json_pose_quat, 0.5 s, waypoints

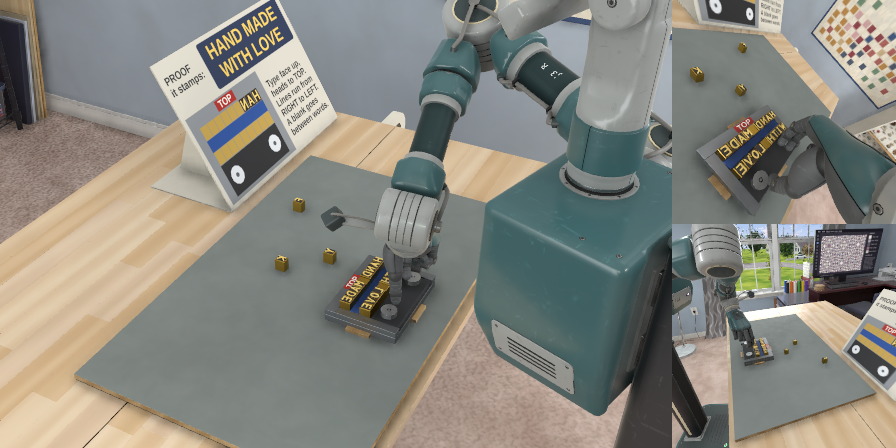R 359 -50 72, 0 0 -100, 57 -82 0, 44, tips 15 17 124, 23 76 126, 6 76 125, -9 40 66, -21 39 59. Camera -283 707 885, 59 -57 -58, -70 -72 0
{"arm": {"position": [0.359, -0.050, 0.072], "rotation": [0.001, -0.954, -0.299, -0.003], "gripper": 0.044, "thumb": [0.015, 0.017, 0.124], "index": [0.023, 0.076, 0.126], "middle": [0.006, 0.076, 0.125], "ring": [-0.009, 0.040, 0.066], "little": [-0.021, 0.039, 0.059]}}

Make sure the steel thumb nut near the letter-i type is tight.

{"arm": {"position": [0.375, -0.102, 0.062], "rotation": [-0.023, -0.946, -0.322, -0.012], "gripper": 0.027, "thumb": [0.015, 0.025, 0.125], "index": [0.024, 0.068, 0.126], "middle": [0.006, 0.068, 0.125], "ring": [-0.009, 0.040, 0.065]}}
